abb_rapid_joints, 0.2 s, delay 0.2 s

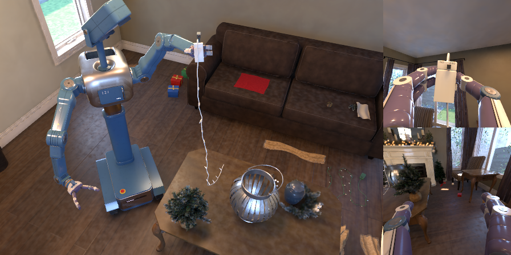R joints 68 25 65 122 -87 -83, 570 -297 805, 81 56 -16, 57 -82 3, 126, tips 0 -75 146, 12 74 147, -12 74 147. L joints 159 23 56 -74 41 153, 714 344 1760, 78 -36 52, -39 -92 -5, 31, tips 0 22 145, 12 -25 146, -12 -27 146. Torso joints 834. Camera 1674 -82 2342, -66 28 -70, 37 93 2
T_ROB_R: MoveAbsJ [68.1,24.8,65.0,121.8,-86.9,-83.3], vmax, fine, tool0;
T_ROB_R: g_MoveTo 126.1;
T_ROB_R: Set_thumb [0.0,-74.9,145.6];
T_ROB_R: Set_index [11.5,73.6,146.7];
T_ROB_R: Set_middle [-11.5,73.6,146.7];
T_ROB_L: MoveAbsJ [159.4,22.8,56.5,-74.0,40.6,152.5], vmax, fine, tool0;
T_ROB_L: g_MoveTo 31.3;
T_ROB_L: Set_thumb [0.0,22.2,145.0];
T_ROB_L: Set_index [11.5,-25.4,146.4];
T_ROB_L: Set_middle [-11.5,-27.0,145.6];
Set_torso [834.1];

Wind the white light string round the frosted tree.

T_ROB_R: MoveAbsJ [68.0,24.8,64.9,121.7,-86.9,-83.2], vmax, fine, tool0;
T_ROB_L: MoveAbsJ [162.2,19.2,64.9,-70.0,53.1,152.3], vmax, fine, tool0;
T_ROB_L: g_MoveTo 16.8;
T_ROB_L: Set_thumb [0.0,3.0,137.9];
T_ROB_L: Set_index [11.5,-3.5,138.5];
T_ROB_L: Set_middle [-11.5,-16.5,142.8];
